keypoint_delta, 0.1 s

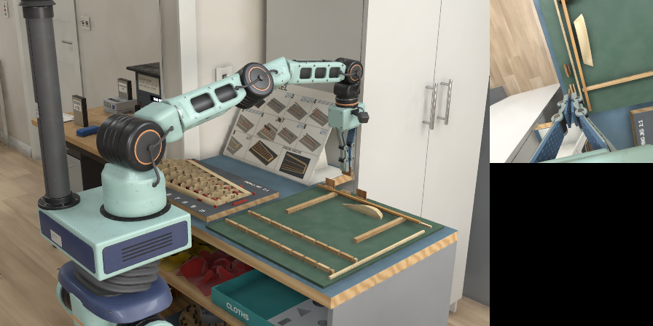R 294 601 1721, 5 100 5, -76 7 -65, 2. Base. Camera 701, 0 33 95, 100 1 0

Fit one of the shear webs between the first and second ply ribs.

R500498501496501496503501502 B500500500
